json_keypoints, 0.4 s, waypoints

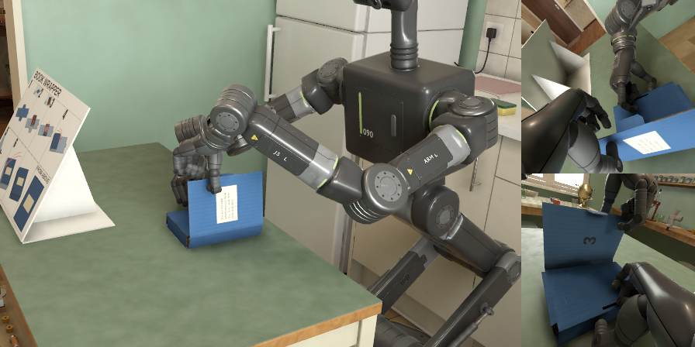R 541 -65 22, -8 51 -86, 74 61 28, 34, tips 17 13 109, 15 80 111, 7 44 74, -10 40 66, -22 39 60. L 601 15 118, 1 -4 -100, -15 99 -4, 14, tips 16 -19 106, 19 -54 108, 6 -43 74, -10 -40 66, -21 -39 60. Base. Camera 1144 1033 589, -52 -78 -35, -84 54 5
{"right": {"points": [551.1, -125.7, 124.8, 521.1, -81.2, 14.1, 560.8, -48.7, 29.4], "thumb": [17.1, 13.3, 109.3], "index": [15.2, 79.8, 110.7], "middle": [6.5, 43.9, 73.8], "ring": [-9.9, 40.5, 65.6], "little": [-21.6, 39.4, 59.5]}, "left": {"points": [599.7, 19.9, 237.8, 598.0, 31.6, 117.2, 603.1, -2.2, 118.7], "thumb": [15.8, -19.3, 106.1], "index": [19.1, -53.8, 107.8], "middle": [6.4, -43.3, 74.2], "ring": [-9.8, -40.4, 66.0], "little": [-21.3, -39.1, 59.9]}, "base": [0.0, 0.0, 0.000]}

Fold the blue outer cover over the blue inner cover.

{"right": {"points": [551.2, -123.2, 123.6, 521.5, -79.9, 12.4, 561.3, -47.5, 27.2], "thumb": [18.3, 14.1, 109.1], "index": [14.3, 80.7, 111.5], "middle": [6.5, 43.9, 74.0], "ring": [-9.9, 40.5, 65.5], "little": [-21.3, 39.2, 59.1]}, "left": {"points": [599.6, -3.8, 229.8, 597.6, 11.2, 110.4, 600.5, -8.5, 109.5], "thumb": [18.2, -39.2, 100.7], "index": [22.5, -38.9, 97.0], "middle": [6.4, -43.2, 71.2], "ring": [-9.8, -40.4, 63.0], "little": [-20.9, -39.1, 56.8]}, "base": [-0.1, -0.4, -0.001]}
